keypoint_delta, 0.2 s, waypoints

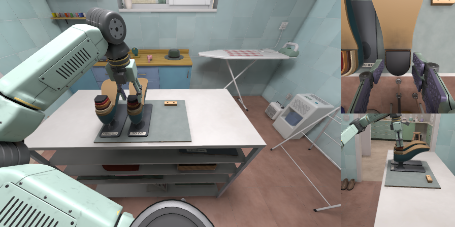R -161 276 425, 0 98 20, 100 0 1, 53. Camera 1342, 0 66 75, 100 0 0

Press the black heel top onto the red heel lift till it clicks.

R500493500500500500500500500
